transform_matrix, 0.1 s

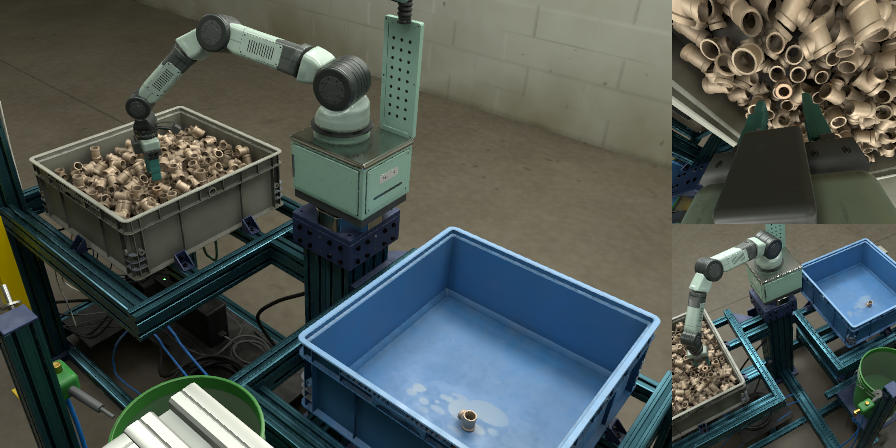R 252 -573 939, -2 0 -100, -33 -94 0, 50. Camera 1166 1004 1885, -62 -56 -55, -67 74 1
matrix: 0.943 -0.331 -0.020 0.252 -0.331 -0.943 0.004 -0.573 -0.020 0.003 -1.000 0.939; gripper: 0.050

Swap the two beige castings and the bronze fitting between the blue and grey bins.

matrix: 0.981 -0.188 -0.051 0.252 -0.188 -0.982 0.006 -0.572 -0.051 0.004 -0.999 0.936
